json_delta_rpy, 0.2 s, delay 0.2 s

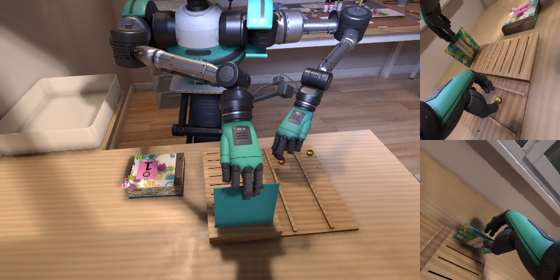R 645 179 160, 9 2 -100, 98 19 10, 12, tips 15 33 124, 24 60 125, 6 60 125, -10 40 66, -21 39 60. L 410 288 56, 1 0 -100, -85 53 -1, 30, tips 15 -24 125, 23 -69 126, 6 -69 125, -10 -40 66, -22 -39 59. Base. Camera 990 154 570, -76 -11 -64, -12 99 -3

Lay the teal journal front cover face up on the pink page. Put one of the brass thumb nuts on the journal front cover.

{"right": {"grip": 0.13}, "left": {"position": {"x": -0.7, "y": 1.7, "z": -10.7}}}
